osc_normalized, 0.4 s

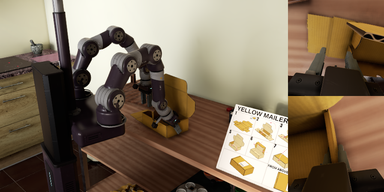R 478 -111 25, 53 2 -85, 6 -100 1, 13. L 456 168 96, 1 -1 -100, 7 -100 1, 50. Base. Camera -476 -1386 845, 47 80 -36, 85 -52 -3

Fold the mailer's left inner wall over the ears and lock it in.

[0.002, 0.002, -0.001, 0.000, 0.000, 0.000, 0.92, -0.039, 0.573, -0.051, 0.000, 0.000, 0.000, -0.07, 0.000, 0.000, 0.000]
